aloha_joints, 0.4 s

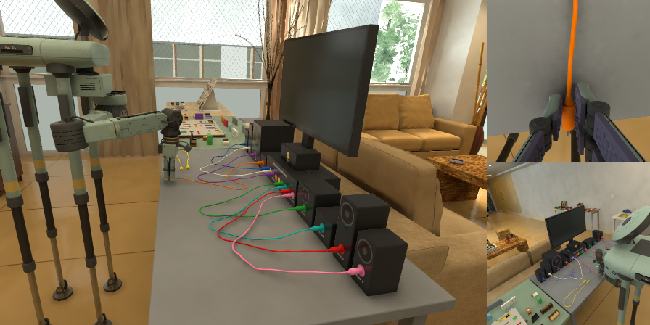R joints 105 90 -85 141 97 -96 -135, 462 -175 28, -6 1 -100, -15 -99 0, 12. Torso joints 588. Base. Camera 483 -1380 487, 23 92 -32, 97 -23 4
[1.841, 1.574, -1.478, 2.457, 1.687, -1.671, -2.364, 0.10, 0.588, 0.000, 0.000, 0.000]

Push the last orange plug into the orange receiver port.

[1.773, 1.665, -1.374, 2.331, 1.823, -1.681, -2.122, 0.00, 0.589, 0.000, 0.000, 0.000]
